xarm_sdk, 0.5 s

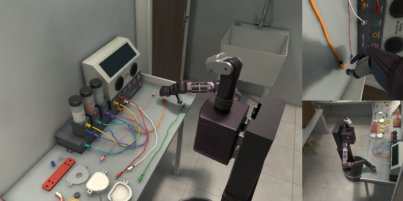R 498 -370 40, 31 -57 -76, 88 48 0, 10, tips 13 24 104, 13 55 105, 5 37 62, -8 33 56, -18 33 50. Base. Camera -109 764 1012, 42 -67 -62, -85 -53 0
arm.set_servo_cartesian([497.7, -369.9, 40.2, -179.9, 40.4, 118.5])
arm.set_gripper_position(102)
arm.move_thumb(13.1, 23.7, 104.3)
arm.move_index(12.6, 55.2, 105.3)
arm.move_middle(4.8, 36.7, 62.0)
arm.move_ring(-8.2, 33.5, 55.6)
arm.move_little(-18.0, 33.2, 49.6)
base.move(0.0, 0.0, 0.0)

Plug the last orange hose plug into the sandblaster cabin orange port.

arm.set_servo_cartesian([496.5, -367.6, 11.0, -180.0, 40.3, 119.0])
arm.set_gripper_position(98)
arm.move_thumb(12.9, 23.8, 104.3)
arm.move_index(12.5, 54.9, 105.3)
arm.move_middle(4.7, 36.9, 62.1)
arm.move_ring(-8.2, 33.4, 55.6)
arm.move_little(-17.3, 33.5, 48.7)
